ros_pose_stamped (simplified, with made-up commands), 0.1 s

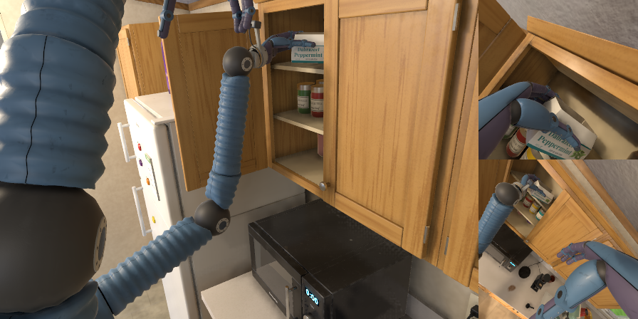R 438 43 1970, 0 0 -100, 100 0 0, 116, tips 15 -27 139, 23 111 142, 6 111 142, -11 111 137. L 875 336 1911, 90 -45 0, -44 -88 -21, 68, tips 14 2 143, 23 -83 143, 6 -81 143, -11 -82 138. Camera 224 -522 1964, 39 85 -36, 89 -44 -9
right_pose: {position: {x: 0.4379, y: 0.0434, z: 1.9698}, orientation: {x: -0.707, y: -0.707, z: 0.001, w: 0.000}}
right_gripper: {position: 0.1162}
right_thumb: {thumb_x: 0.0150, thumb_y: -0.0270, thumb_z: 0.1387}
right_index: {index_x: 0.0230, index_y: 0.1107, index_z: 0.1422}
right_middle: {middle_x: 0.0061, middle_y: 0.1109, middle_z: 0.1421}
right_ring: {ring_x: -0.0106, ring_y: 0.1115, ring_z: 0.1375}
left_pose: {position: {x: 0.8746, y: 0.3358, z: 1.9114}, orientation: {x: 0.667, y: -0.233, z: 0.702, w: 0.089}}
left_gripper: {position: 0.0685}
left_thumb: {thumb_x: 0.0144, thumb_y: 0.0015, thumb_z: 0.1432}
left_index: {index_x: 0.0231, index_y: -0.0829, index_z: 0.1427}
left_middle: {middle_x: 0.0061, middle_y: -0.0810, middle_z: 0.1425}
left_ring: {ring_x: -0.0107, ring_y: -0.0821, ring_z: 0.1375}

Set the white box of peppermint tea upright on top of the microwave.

right_pose: {position: {x: 0.4377, y: 0.0433, z: 1.9699}, orientation: {x: -0.707, y: -0.707, z: 0.001, w: 0.000}}
left_pose: {position: {x: 0.8711, y: 0.3358, z: 1.9129}, orientation: {x: 0.668, y: -0.231, z: 0.703, w: 0.085}}
left_gripper: {position: 0.0540}
left_thumb: {thumb_x: 0.0146, thumb_y: -0.0081, thumb_z: 0.1450}
left_index: {index_x: 0.0231, index_y: -0.0776, index_z: 0.1422}
left_middle: {middle_x: 0.0061, middle_y: -0.0768, middle_z: 0.1418}
left_ring: {ring_x: -0.0102, ring_y: -0.0791, ring_z: 0.1367}
